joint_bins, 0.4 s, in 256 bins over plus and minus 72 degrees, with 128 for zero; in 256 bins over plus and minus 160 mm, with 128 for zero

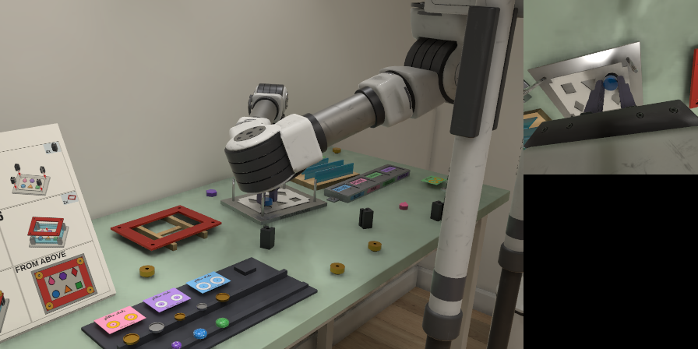R joints -72 70 98 127 111 96 -47, 607 27 39, 1 0 -100, 17 99 0, 24. Torso joints 687. Base. Camera -194 942 499, 63 -71 -32, -74 -67 3

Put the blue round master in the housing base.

127 127 130 127 130 126 129 36 128 128 128 128
